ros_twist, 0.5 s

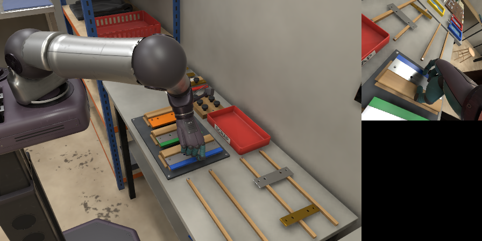R 433 -121 876, 0 18 -98, -1 -98 -18, 21, tips 17 22 106, 17 71 108, 7 44 65, -10 43 57, -22 41 52. Base. Camera 76 -731 1552, 36 71 -61, 89 -46 0

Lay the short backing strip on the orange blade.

twist: {linear: {x: 0.000, y: 0.000, z: 0.000}, angular: {x: 0.00, y: 0.00, z: 0.00}}
gripper: {position: 0.026}
thumb: {thumb_x: -0.002, thumb_y: 0.000, thumb_z: -0.001}
index: {index_x: -0.002, index_y: 0.003, index_z: 0.000}
middle: {middle_x: 0.000, middle_y: -0.002, middle_z: 0.015}
ring: {ring_x: 0.000, ring_y: -0.004, ring_z: 0.012}
little: {little_x: -0.001, little_y: -0.002, little_z: 0.008}
cmd_vel: {linear: {x: 0.000, y: 0.000}, angular: {z: 0.000}}
